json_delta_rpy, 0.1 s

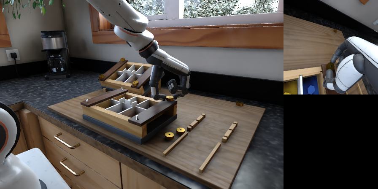R 584 -3 88, -1 -1 -100, 86 -51 0, 11, tips 24 43 154, 25 90 157, 9 62 105, -14 57 94, -30 56 85. Base. Camera 76 -392 334, 65 68 -33, 72 -70 -3

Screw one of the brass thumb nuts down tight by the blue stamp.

{"arm": {"position": {"x": 0.5, "y": 0.4, "z": -0.1}, "rotation": {"roll": -0.1, "pitch": 0.2, "yaw": -1.3}, "grip": 0.05, "index": {"index_x": -0.8, "index_y": 3.2, "index_z": -0.7}}}
